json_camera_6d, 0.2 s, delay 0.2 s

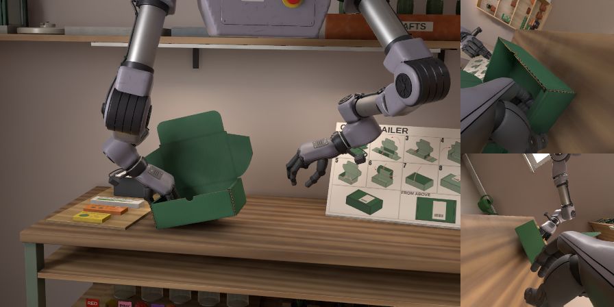R 195 76 1642, -31 80 51, -95 -23 -21, 25, tips 15 27 124, 22 67 125, 5 67 126, -11 40 66, -27 38 60. L -189 161 1695, 8 81 58, -97 -7 23, 21, tips 13 -30 123, 22 -66 124, 5 -67 125, -11 -39 65, -27 -38 60. Base. Camera 495, 2 -98 -18
{"right": {"position": [0.195, 0.076, 1.642], "rotation": [0.050, 0.548, -0.835, -0.950, -0.230, -0.209], "gripper": 0.025, "thumb": [0.015, 0.027, 0.124], "index": [0.022, 0.067, 0.125], "middle": [0.005, 0.067, 0.126], "ring": [-0.011, 0.040, 0.066], "little": [-0.027, 0.038, 0.060]}, "left": {"position": [-0.189, 0.161, 1.695], "rotation": [-0.226, 0.577, -0.785, -0.971, -0.068, 0.230], "gripper": 0.021, "thumb": [0.013, -0.030, 0.123], "index": [0.022, -0.066, 0.124], "middle": [0.005, -0.067, 0.125], "ring": [-0.011, -0.039, 0.065], "little": [-0.027, -0.038, 0.060]}, "base": [0.000, 0.000, 0.000]}

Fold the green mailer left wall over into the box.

{"right": {"position": [0.195, 0.076, 1.642], "rotation": [0.050, 0.548, -0.835, -0.950, -0.230, -0.209], "gripper": 0.026, "thumb": [0.015, 0.027, 0.124], "index": [0.022, 0.067, 0.125], "middle": [0.005, 0.067, 0.126], "ring": [-0.011, 0.040, 0.067], "little": [-0.027, 0.038, 0.060]}, "left": {"position": [-0.191, 0.137, 1.687], "rotation": [-0.225, 0.576, -0.786, -0.971, -0.067, 0.229], "gripper": 0.039, "thumb": [0.015, -0.018, 0.124], "index": [0.023, -0.075, 0.125], "middle": [0.005, -0.075, 0.125], "ring": [-0.011, -0.040, 0.067], "little": [-0.027, -0.038, 0.060]}, "base": [0.000, 0.000, 0.000]}
